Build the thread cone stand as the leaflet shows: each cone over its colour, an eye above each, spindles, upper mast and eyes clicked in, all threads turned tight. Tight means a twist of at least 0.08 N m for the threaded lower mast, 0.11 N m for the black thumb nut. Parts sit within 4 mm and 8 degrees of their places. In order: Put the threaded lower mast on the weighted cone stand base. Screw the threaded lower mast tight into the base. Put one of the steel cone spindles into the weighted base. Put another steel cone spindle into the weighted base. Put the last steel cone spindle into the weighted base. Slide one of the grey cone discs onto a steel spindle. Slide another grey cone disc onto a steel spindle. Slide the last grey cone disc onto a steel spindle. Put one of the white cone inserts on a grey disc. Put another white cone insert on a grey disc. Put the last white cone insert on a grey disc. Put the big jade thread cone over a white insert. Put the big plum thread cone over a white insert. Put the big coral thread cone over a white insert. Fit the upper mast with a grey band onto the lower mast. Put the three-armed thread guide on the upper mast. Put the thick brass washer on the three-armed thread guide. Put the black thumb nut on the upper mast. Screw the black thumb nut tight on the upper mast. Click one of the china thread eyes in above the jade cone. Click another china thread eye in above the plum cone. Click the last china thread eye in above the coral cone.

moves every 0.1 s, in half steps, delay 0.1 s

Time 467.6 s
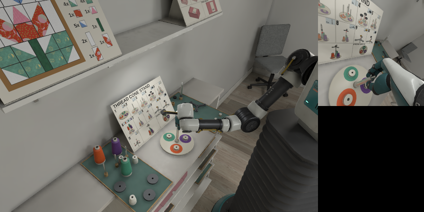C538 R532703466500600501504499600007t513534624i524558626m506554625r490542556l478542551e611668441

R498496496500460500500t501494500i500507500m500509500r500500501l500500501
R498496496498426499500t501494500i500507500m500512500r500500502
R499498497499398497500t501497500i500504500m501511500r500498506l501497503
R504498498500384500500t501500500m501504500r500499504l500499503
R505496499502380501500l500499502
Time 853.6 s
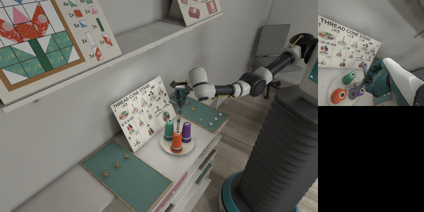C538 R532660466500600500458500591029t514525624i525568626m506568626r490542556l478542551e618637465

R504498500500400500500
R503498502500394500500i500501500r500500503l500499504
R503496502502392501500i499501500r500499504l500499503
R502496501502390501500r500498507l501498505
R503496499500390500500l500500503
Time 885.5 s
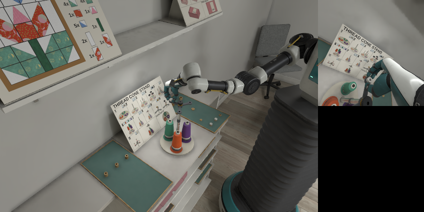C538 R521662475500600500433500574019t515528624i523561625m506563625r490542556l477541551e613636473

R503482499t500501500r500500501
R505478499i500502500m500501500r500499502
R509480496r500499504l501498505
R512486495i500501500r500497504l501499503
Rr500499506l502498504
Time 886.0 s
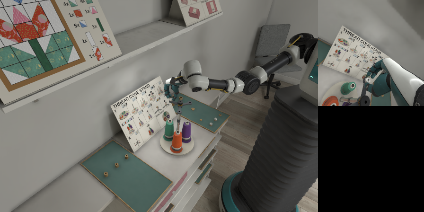C538 R522659474500600500433500574019t516529624i523564625m506564625r490541560l478540555e613635472

Rl501499503
Rr500501503
Rt499504500i500496500m500495500r500500503l500500503
hold
Ri500496500m500495500
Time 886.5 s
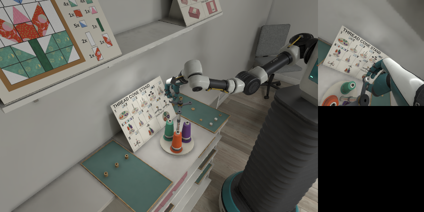C538 R522659474500600500433500574014t515532624i524561625m506560625r490540566l478539559e613635472

Rt500503500i500495500m500496500
Rt500503500
Rt500503500
Rm500498499
Rt501511496i499494498m500494497r500500498l501500498
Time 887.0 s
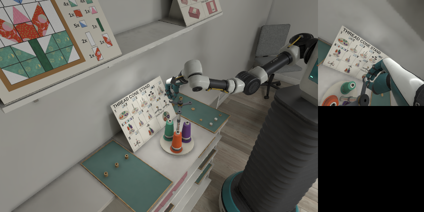C538 R522659474500600500433500574005t515536624i524556625m506556625r490540566l478539560e613635472

R503500499t500503499i500498499m500498499r500500499l501500500
R504506498t501509497i499495498m500496498r500500498l500500498
R504512498t502513495i499494497m500494497r500500497l500500497
R504514498l501500497
R504520498t501504499i499498500m500499500r500500497l501501497
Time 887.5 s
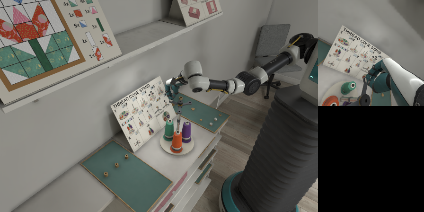C538 R521660474499600501433499574000t516544621i523552623m506551623r490540563l479539556e614636472

R505526499t500495502i500502502m500503502r500500497
R505528499t499493503i501505503m500506503r500501504l500500503
Ri502507502r500501504l500501504
Ri502508502m500506502l500500503
Ri502509502m500506502r500500502l500500502
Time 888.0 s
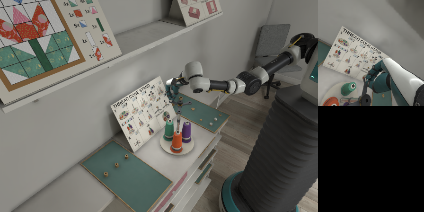C538 R522660474498600501433498574000t514537624i523552623m506553623r490541565l479540558e614636473

Ri502509503m501506503
R504526498i502510504m501507504l500499501
R504514498i502510504
R504504498i502511504m501507504
R503496499i502511504m500507504
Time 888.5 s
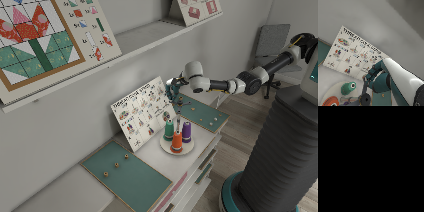C538 R522660474499600501433499574003t514537625i523554625m506556625r490541566l479539560e614636472

R500492500t501495500i501517503m500512503
R500492500t501492500i501518502m500515502
R503494499i499504499m500514501
Ri499496498m500504499
Ri499493498m500496498
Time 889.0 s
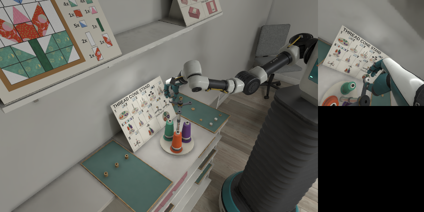C538 R521659474500600500433500574025t515529625i524568627m506571627r490541566l479539560e613635472

Ri500496499m500494498
Rm500495499
R499504502
R496510502
R496514502
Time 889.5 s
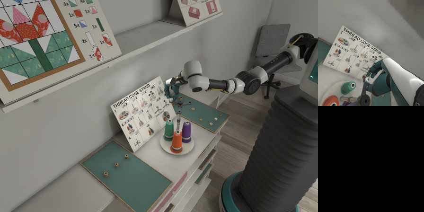C538 R521660474500600501433500574020t515529625i524565626m506564625r490541566l479539560e613635473

R500512500
hold
hold
Rt500505500i500494500m500495500
hold
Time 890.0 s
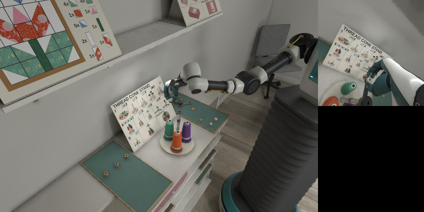C538 R521662474500600500433500574018t515530624i524563626m506563625r490541566l479539560e613636473

Ri500494500m500495500
Rt500505500i500494500m500500499
Rt500501500i500494500
Rt500502499i500496499m500498499
Rt500506498i499498499m500495499r500500499l500500499
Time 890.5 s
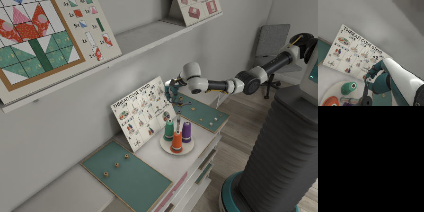C538 R521662474500600500433500574011t515532625i524556626m506562625r490541566l479539560e613635473

Rt501510497i499498498m500494498r500500497l501500497
Rm500495499
R504496500t501509498i499497499r500500497l501501497
R504492500r500500497l501500497
R503492499m499495498l500500498
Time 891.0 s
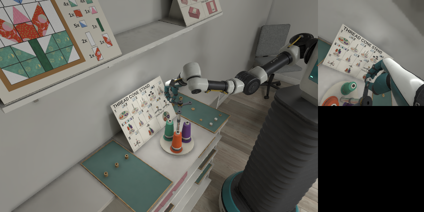C538 R521662475500600500433500574010t515533625i524556626m507561626r490540562l479539556e613636473

Rr500500497l500500498
hold
hold
R503496499t502518494i498492497m500491496r500501499l500501499
R503500499t502519493l500501500
Rt500506498i500498499m500497499
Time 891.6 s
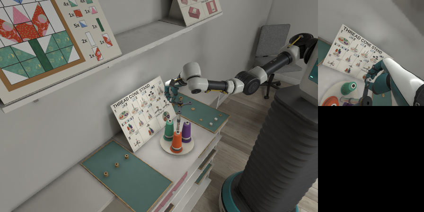C538 R521662474500600500433500574009t515534625i524555625m506560625r490541559l479540553e613636473

Rt500498500i500502500m500501500r500499501l500499501
Rt500496500i500504500m500504500
Rt500496500i500504500m500504500
Ri500503500
Rt500497500m499500500
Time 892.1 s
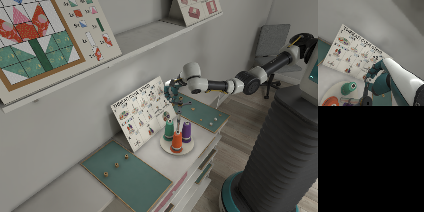C538 R521662475500600500433500574016t515531624i524559625m506564626r490540560l478539554e613636473

R505496499m500499500
R504494498t500497501m500499500
R504488498
R504480498
R509476496t500502500i500503500r500500502l500500502
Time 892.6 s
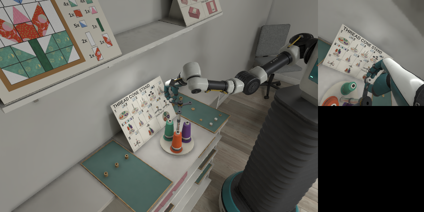C538 R521661475500600500433500574019t515527625i524560625m506564626r490540560l478539554e613635473

R511480493t500503499m500499500l500500503
R510488494i500502500r500500502
R506494497r500500502l500500503
Rt500501500r500500502
Rt500504500i500495500m500494500r500500504l501500502
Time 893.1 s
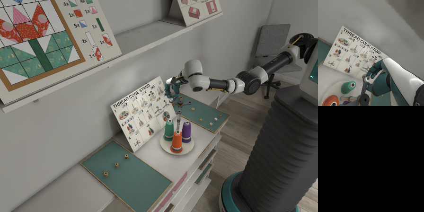C538 R522659474500600500433500574017t515530624i524563625m506563626r490540563l478539558e613635472

hold
Rt500504500i500495500
Rt500504500i500497500
Rt500504499i499498499m500497499r500500499
Rt501513496i499493498m500493497r500500498l500500498
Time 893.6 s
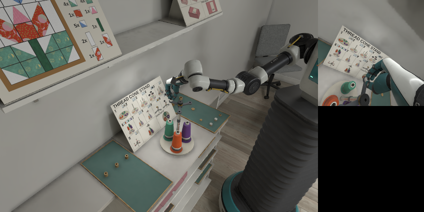C538 R522659474500600500433500574005t516536624i524556625m506556625r491540566l479539559e613635472

Rt500503499i500498499m500498499r499500500l500500501
R503504499t500508497i499496499m500497498r499501498l500500499
R503510499t499495502i500503501m500504501r500500501l500500501
R503516499
R504518498i501503501m500503502
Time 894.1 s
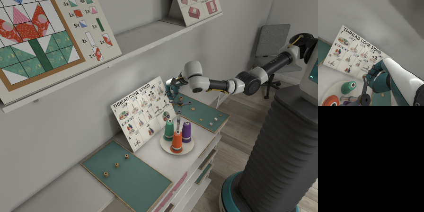C538 R522660474500600500433499574000t515539624i523553624m506555624r490540566l479539559e614636472

R505524499
R505530499i502505502m500502501
R504532498
Ri502507503m501503502
Ri502508503
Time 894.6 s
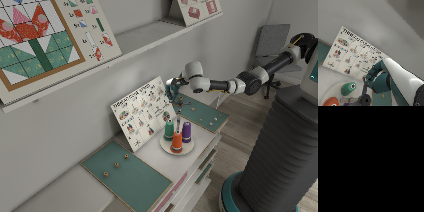C538 R521660474498600501433498574001t515538624i523552624m506554624r490540566l479539559e614636473

Ri502509503m501504503
Ri502510503m500504503
Rm500505503
R505524496i502511503
R505512496i502512504m500505503
R505500496m500505503
R504494498i502511503
R503492499t500492500i501519502m500513502
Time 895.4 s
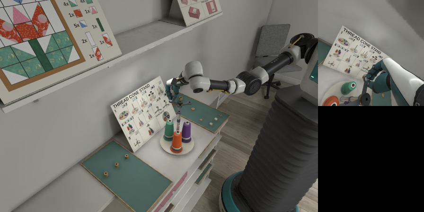C538 R522660474500600501433499574005t515538624i524557626m506557626r490540566l479539559e614636472

Ri500513500m500513501
Ri499501498m500513500
Ri499493498m500502499
Rm500496499
Rm500494499
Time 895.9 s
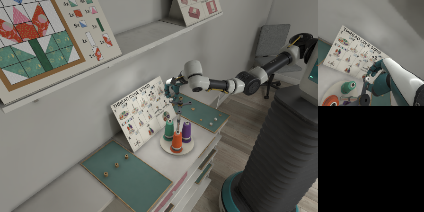C538 R522659474500600500433500574023t515530624i524567626m506570626r490540566l479539559e614636472

R500500500
R495506504
R494510506m500499500
R498512503
R502510501
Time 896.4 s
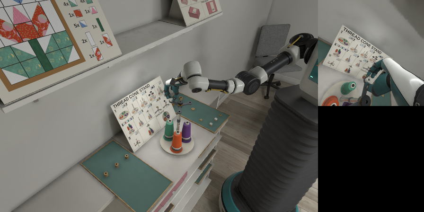C538 R521661475500600500433500574020t515530624i524565625m506565625r490540566l479539559e613635473

hold
hold
Rt500504500i500495500m500494500
hold
Rt500504500i500495500m500494500
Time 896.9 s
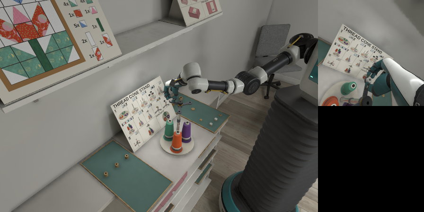C538 R521662475500600500433500574016t515531624i524562626m506562626r490540566l479539559e613636473

Rt500504500i500494500m500499499
R504500498t500499500m500500499
Ri500494500
Rt500505499i500498499m500496499
Rt501510497i499497498m500494498r500500498l500500498
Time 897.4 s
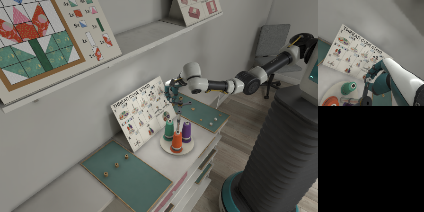C538 R521662475500600500433500574012t515531624i524556626m506561625r490540566l479539559e613636473

Rr500500497l501500497
R504496498t501508498
R503492499r500500497l501501497
Rr500500497
hold
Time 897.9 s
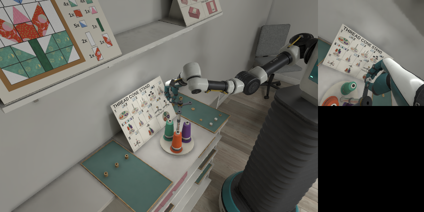C538 R521662475500600500433500574010t515533624i524557625m506560625r490540562l479540556e613636473

Rt501508498r500500497l500500498
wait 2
R504496498t502518494i498492497m499491496r499502500l500501500
R504498498t502519494r500501500
Rt501506498i500497499m500497499l501500500
Rt500498500i500502500m501501500r500499500l500499500
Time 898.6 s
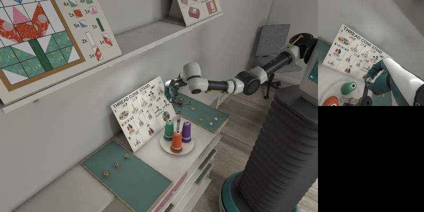C538 R521662475500600500433500574009t515534624i523556625m506560625r490541559l479541553e613636473

Rt500495500i500504500m501503500r500499500
R503498499t500496500i500504500m500504500
Rt500497500i500503500
Rt500498500
Rt500498500
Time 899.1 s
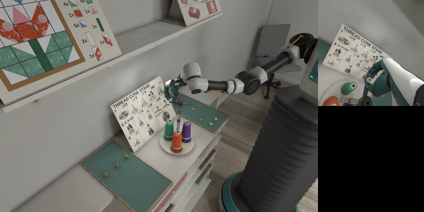C538 R521662475500600500433500574018t515529624i524561625m506564626r491540559l478540553e613636473

hold
Rt500498501
R503494499t500498501
R503486499
R504480498
R507476495t500502500i500502500r500500502l500500502
R511482493r500500503l501499504
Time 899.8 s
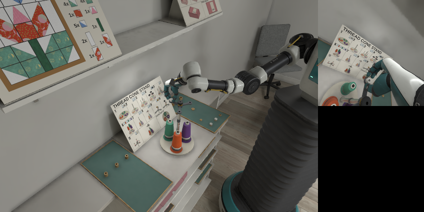C538 R521660475500600500433500574020t515527625i524561625m506564626r491540559l478540553e613635473

R511488493i500502500r500500503
Rl500500504
Rr500500502l500500502
Rt500506500i500496501m500494500r499501504l500500502
Ri500496501
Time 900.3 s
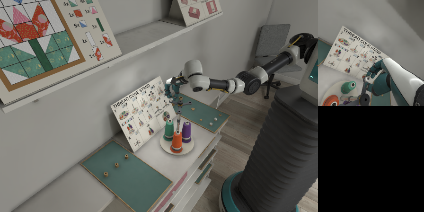C538 R522659474500600500433500574019t515529625i524564625m506564626r491540563l479539559e613635472

R503496499t500506500i500494500m500494500
Rt500506498i500496498m500497498
R503498499t501516495i499491497m500492497r500500498l500500498
R503504499t500505498i500497499m500497499r500500499l501500500
R503512499t501509497i499495499m500495499r500500498l500500498
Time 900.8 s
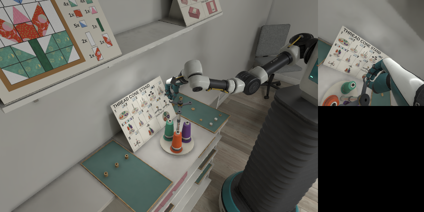C538 R522659474500600500433500574000t515544622i523554624m506554624r490540565l479539559e613635472

R503516499t501508497i499495499m499496498r500500497l501500497
R504518498t500494502i500503501m500503501r500500501l500500501
R506526497i501504502l500500502
R506532497i501505502r500500502l500500502
R506534497i501506502m500503502r500500501l500500501
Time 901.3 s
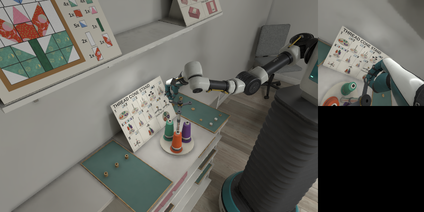C538 R521660474498600501433498574000t515539624i523553624m506554624r490540565l478539559e614636472

hold
Ri501507502m500504502
Ri501508503
Rm501505503
R506524497i502509503
R506512497i502509503m501505503
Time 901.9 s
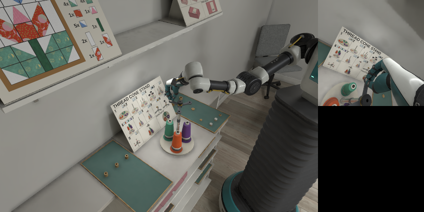C538 R521660474498600501433498574002t515538624i523554624m506555624r490540566l478539560e614636472

R504502498i502509503m501505503
R504494498i502509503
R503492499t500492500i501518502m500513502
Ri500513501m500514502
Ri499502499m500513501
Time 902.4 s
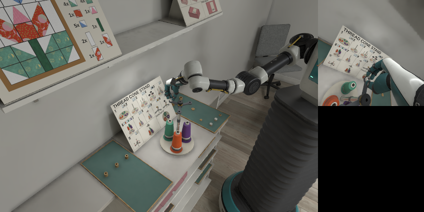C538 R521659474500600501433500574021t515532624i525570627m507566627r490540566l478539560e613635472

R505494499i499495498m500503499
R503496499i499494498m500496498
R498504503i500497499m500494498
R495512504m500496499
R498514503
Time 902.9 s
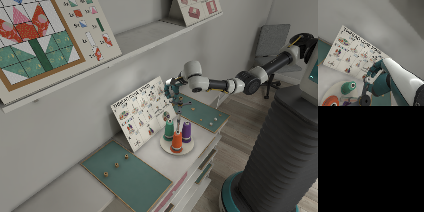C538 R521661474500600501433500574020t515530624i524565625m507565625r490540566l478539560e613635473

R502510501
hold
hold
hold
Rt500503500i500496500m500496500
hold
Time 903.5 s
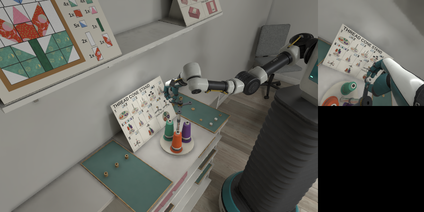C538 R521662475500600500433500574018t515531624i524564625m507564625r490540566l478539560e613636473

Ri500496500m500496500
Rt500503500i500496500
Rt500503500i500496500m500501500
Rt500499500i500495500
Ri500495500
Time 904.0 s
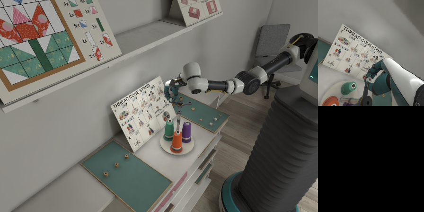C538 R521662475500600500433500574013t515532624i524558626m507563625r490540566l478539560e613636473

Rt500504499i499499499m499498499
Rt501509498i499499499m499495499r500500497l501500498
Rt501508498i499498498
Ri499497499m500497499r500500497l501501497
R503494499r500500497l501500497
